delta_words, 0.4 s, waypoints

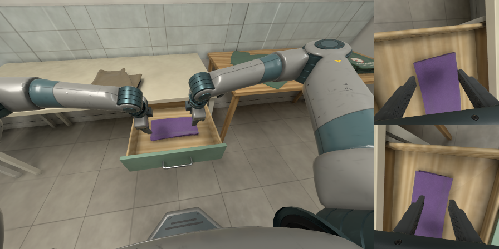R 31 451 446, -6 92 39, 13 39 -91, 52. L -198 479 438, -6 90 43, -12 -44 89, 90. Base. Head -8 48. Camera 1304, 0 75 67, 100 0 0

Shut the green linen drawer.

R left 23 up 10 near 67 tipnear 3 tipright 1 close 11 L left 7 up 36 near 7 tipnear 1 B500500500
